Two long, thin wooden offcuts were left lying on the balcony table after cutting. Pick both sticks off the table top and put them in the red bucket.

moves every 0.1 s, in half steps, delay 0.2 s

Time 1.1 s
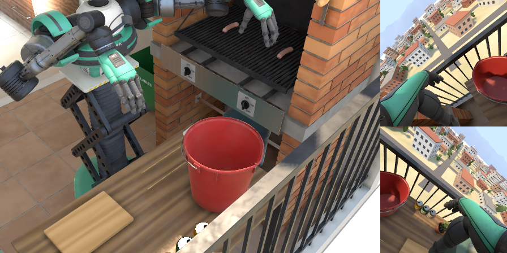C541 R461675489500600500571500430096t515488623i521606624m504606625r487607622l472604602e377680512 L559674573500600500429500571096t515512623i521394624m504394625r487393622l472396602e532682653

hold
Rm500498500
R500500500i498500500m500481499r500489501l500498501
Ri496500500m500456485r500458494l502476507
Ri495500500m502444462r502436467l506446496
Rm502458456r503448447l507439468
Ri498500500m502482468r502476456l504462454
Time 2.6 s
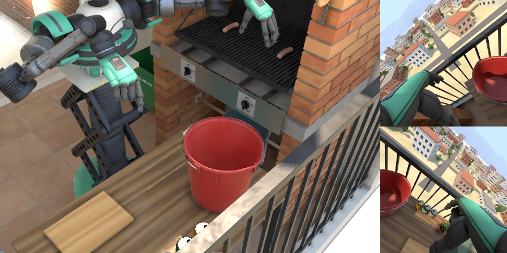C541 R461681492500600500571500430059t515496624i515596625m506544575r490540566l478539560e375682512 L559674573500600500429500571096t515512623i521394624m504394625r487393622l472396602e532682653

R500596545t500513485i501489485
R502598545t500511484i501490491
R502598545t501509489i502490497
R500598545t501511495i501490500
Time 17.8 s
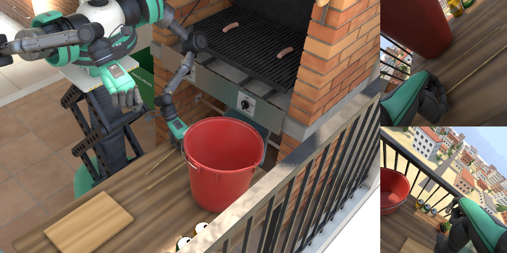C541 R460683488500600500571500430034t515513610i516581611m506543574r490540566l478539560e362661520 L495812578500600500430500571000t518460606i519446607m506457570r490460562l479460556e512740671

L514416499503508493500
L518402498504510491500t500497499m500500497l500499498e530464498
L520394498506510490500e534458495
L522390497506512490500m500499498r500499499l500499499
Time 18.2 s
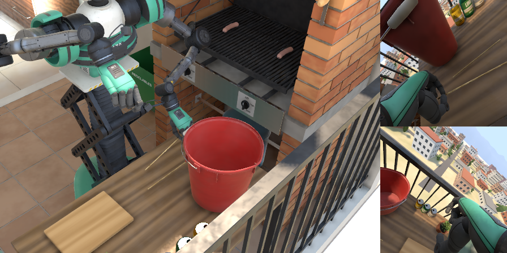C541 R460683488500600500571500430034t515513610i516581611m506543574r490540566l478539560e362661520 L498796578504600501433502574000t518460606i519447607m506457567r490459559l479460553e516736672

L523388495506512489500
L527390494506512489500
L528392488506512490500
L533394481508512490500e525458474
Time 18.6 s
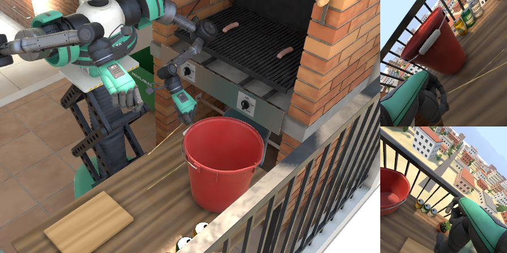C541 R460683488500600500571500430034t515513610i516581611m506543574r490540566l478539560e362661520 L503773577512599504440504580000t518460606i519447608m506456564r490458558l478459552e522727672

L539398471508512490500e523456464
L543404462508512490500e520458459
L547408453508514490500
L550412448508512490500
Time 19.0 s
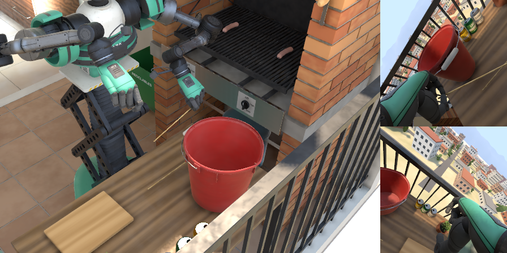C541 R460683488500600500571500430034t515513610i516581611m506543574r490540566l478539560e362661520 L510752573520598508447504585000t518460606i519447608m506456564r490458558l478459552e527719667

L550414448508512490500
L550414446506512490500
L550412446506512490500
L548412449506512490500
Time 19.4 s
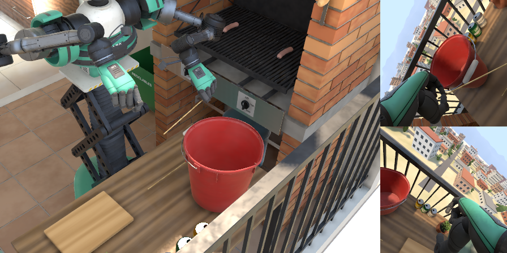C541 R460683488500600500571500430034t515513610i516581611m506543574r490540566l478539560e362661520 L521733563527595512456502590000t518460606i519447608m506456564r490458558l478459552e530711656

L548414449506512490500
L550420448506512490500
L550430448508512488500i501504498r500499499
L548446449508510488500e490454455
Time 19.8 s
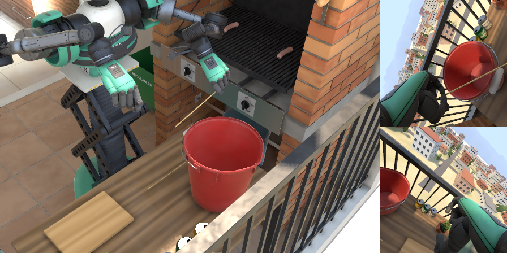C541 R460683488500600500571500430034t515513610i516581611m506543574r490540566l478539560e362661520 L531715552534593514463500593000t518460606i519447608m506456564r490458558l478459552e530702645

L537466461506508489500
L519484482
hold
hold
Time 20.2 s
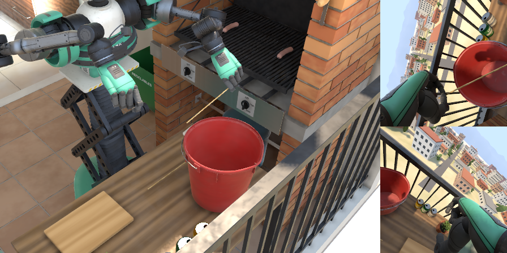C541 R460683488500600500571500430034t515513610i516581611m506543574r490540566l478539560e362661520 L540705543542589516470497595000t518460606i519447608m506456564r490458557l478459552e528693635

hold
hold
L511496473505504497500
L519496447511506494500
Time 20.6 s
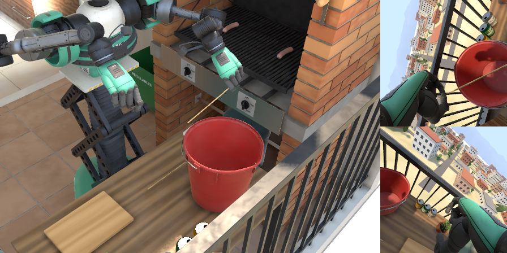C541 R460683488500600500571500430034t515513610i516581611m506543574r490540566l478539560e362661520 L540705543543589516470497595000t518460606i519447608m506456564r490458557l478459552e528693635

L519524438514508489500
L513562446513506483500
L503594458512506481500
L494608471510506481500
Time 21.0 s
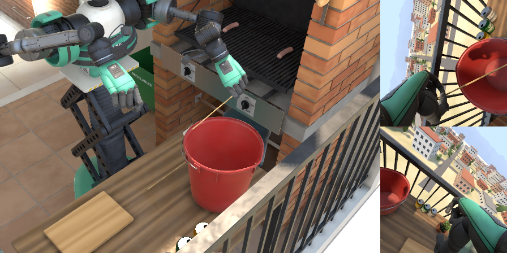C541 R460683488500600500571500430034t515513610i516581611m506543574r490540566l478539560e362661520 L544708533548585521473492596000t518460606i519447608m506456564r490458557l478459552e524691627

L487616476510506481500
L481616480510506481500e482540481
L477616478510506481500e477538478
L475612479509504484500e471542478
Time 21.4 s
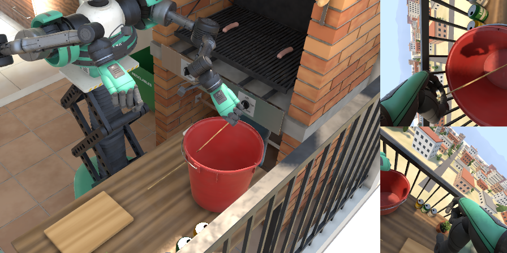C541 R460683488500600500571500430034t515513610i516581611m506543574r490540566l478539560e362661520 L543730527560576526475487596000t518460606i519447608m506456564r490458557l478459552e520698622

L473604481507504486500e468540474
L476594485508506488500
L481582488508506490500
L483568489506504490500
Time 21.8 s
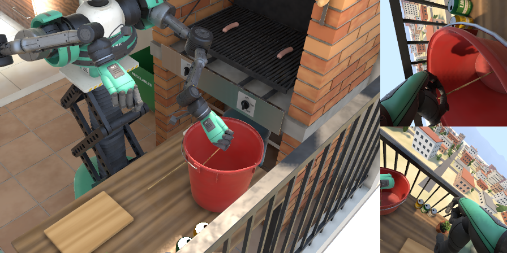C541 R460683488500600500571500430034t515513610i516581611m506543574r490540566l478539560e362661520 L539752523568567529476483596000t518460606i519447608m506456564r490458557l478459552e514707617

L488554490503502493500
L490542492503502495500
L495522497
hold
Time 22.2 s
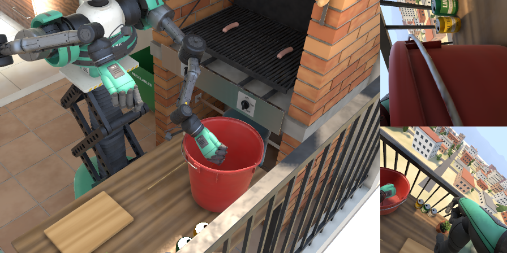C541 R460683488500600500571500430034t515513610i516581611m506543574r490540566l478539560e362661520 L536765521573562530478481596000t518460606i519447608m506456564r490458557l478459552e508713612

hold
hold
hold
L500500500t500498499i500503498
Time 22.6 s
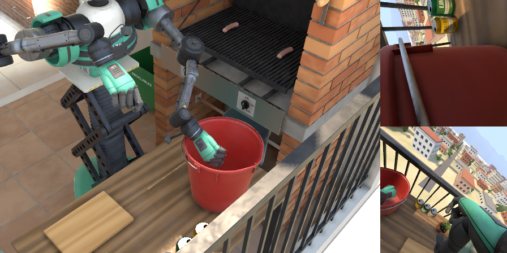C541 R460683488500600500571500430034t515513610i516581611m506543574r490540566l478539560e362661520 L536767520573561530478480595000t518460606i519447608m506456564r490458557l478459552e506714611

Lt500499500i500501500
Lt500501500i500499500
Lt500502500i500498500
L500496500t500503500i500498500
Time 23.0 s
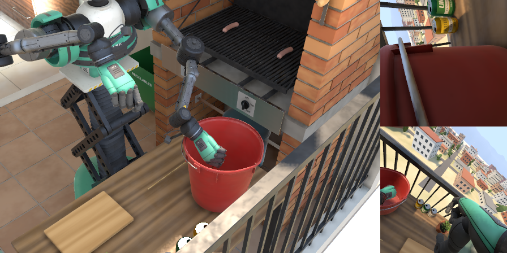C541 R460683488500600500571500430034t515513610i516581611m506543574r490540566l478539560e362661520 L536767520573561530478480595000t518460606i519447608m506456564r490458557l478459552e506714611

L500490500t500505500i500495500m500500502r500501502l500501501
L498474502498500500500t500506500i499493500m500501505r500500503l501502503
L496458509497498503500m500501507r500501504l501502503
L489438517495496505500i499496500m500500506l500501505
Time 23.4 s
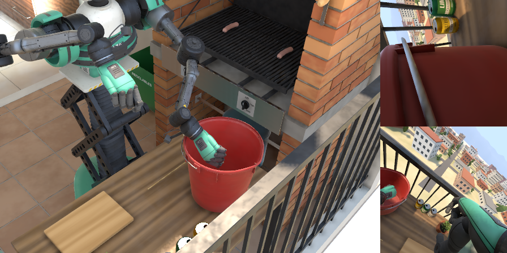C541 R460683488500600500571500430034t515513610i516581611m506543574r490540566l478539560e362661520 L536766520573561530478480595000t518464606i519443608m506456565r490458558l478459553e506714611

L483422524493496508500m500500505l500500504e536470523
L476410532490494508500m500500502r500500502e539466528
L470406539488492511500m500500502e537470531
L460412550486490513500r500500502l500500501e534478534
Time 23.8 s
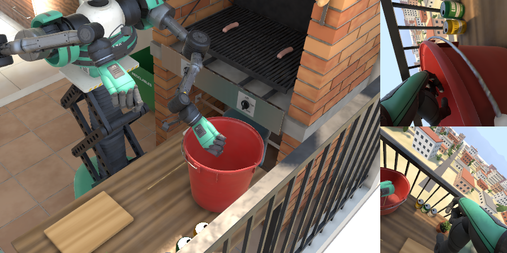C541 R460683488500600500571500430034t515513610i516581611m506543574r490540566l478539560e362661520 L533753524571565528477483596005t518468606i518438608m506457573r490459561l478461558e512710615

L451424558485488516500r500500502e530486536
L439454567483486518500e525502538
L432486572484484520500r500500502e519518539
L426514575484484520500r500501501
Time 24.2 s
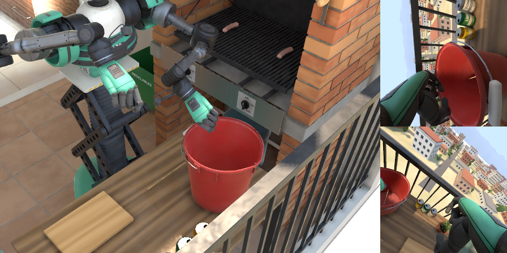C541 R460683488500600500571500430034t515513610i516581611m506543574r490540566l478539560e362661520 L524736534562574525472492596006t518468606i518438608m506457574r490459564l478461559e520705623

L428528575484484520500r500501501
L430538573484482520500
L434546572484482520500
L441558566484482522500
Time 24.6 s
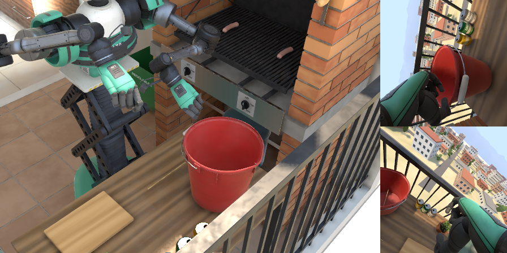C541 R460683488500600500571500430034t515513610i516581611m506543574r490540566l478539560e362661520 L508740549549585520463500593006t518468606i518438608m506457574r490460565l478461559e523711632

L448572561484482522500e497548550
L462586549484482522500e495546554
L478596538486482521500
L496604521487482523500
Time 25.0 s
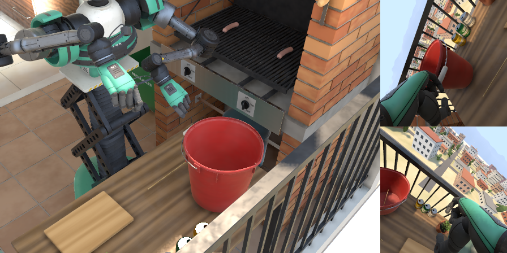C541 R460683488500600500571500430034t515513610i516581611m506543574r490540566l478539560e362661520 L496753562534593514451504587006t518468606i518438608m506457574r490460566l478461559e522721641

L511604506487482523500
L525604493487482523500
L534602486488482521500e489522533
L535598482488484519500e491518523
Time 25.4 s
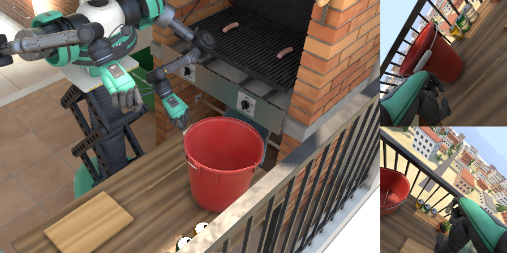C541 R460683488500600500571500430034t515513610i516581611m506543574r490540566l478539560e362661520 L495774565516598508439504580006t518468606i518438608m506457574r490460566l478461559e520730653

L533592483490486519500
L527578484493490514500
L519560486495494507500
L508534490
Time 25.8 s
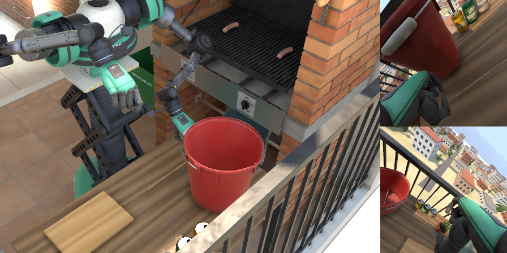C541 R460683488500600500571500430034t515513610i516581611m506543574r490540566l478539560e362661520 L502794562502600502431500572006t518468606i518438608m506457574r490460566l478461559e517735658

hold
L500500500498500500500
hold
hold
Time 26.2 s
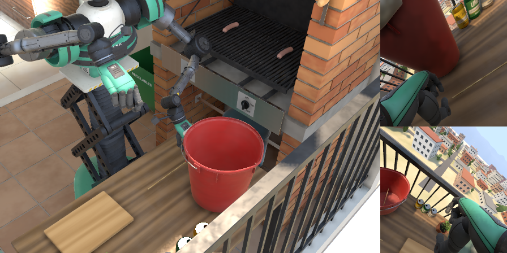C541 R460683488500600500571500430034t515513610i516581611m506543574r490540566l478539560e362661520 L504801560500600500429500571006t518468606i518438608m506457574r490460566l478461559e515737657

L496524493
L495550485
L492560483
L495552485e483512479
